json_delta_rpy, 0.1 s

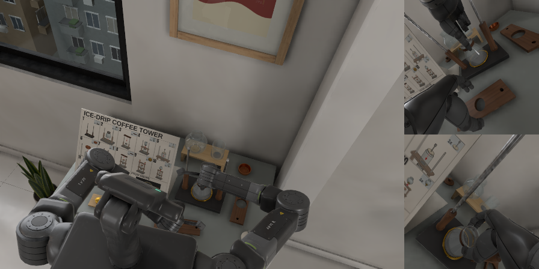R 505 -111 848, -1 0 -100, 100 7 -1, 44, tips 15 17 124, 24 75 125, 6 76 125, -10 43 56, -22 42 51. L 342 -47 787, 0 0 -100, -100 -8 0, 72, tips 15 -3 124, 24 -90 125, 7 -90 125, -10 -40 67, -22 -39 60. Base. Camera -253 -151 2037, 64 6 -76, 20 -98 9

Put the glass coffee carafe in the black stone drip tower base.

{"right": {"position": {"x": 0.0, "y": -0.2, "z": -0.3}, "grip": 0.31, "thumb": {"thumb_x": -0.5, "thumb_y": -10.0, "thumb_z": 2.0}, "index": {"index_x": 1.4, "index_y": 4.6, "index_z": 0.5}, "middle": {"middle_x": 0.0, "middle_y": 5.0, "middle_z": 1.0}}, "left": {"position": {"x": 0.1, "y": 0.0, "z": -5.8}, "grip": 0.69, "thumb": {"thumb_x": -0.1, "thumb_y": -2.5, "thumb_z": 0.0}, "index": {"index_x": 0.0, "index_y": 1.0, "index_z": 0.0}, "middle": {"middle_x": 0.0, "middle_y": 1.1, "middle_z": 0.0}}}
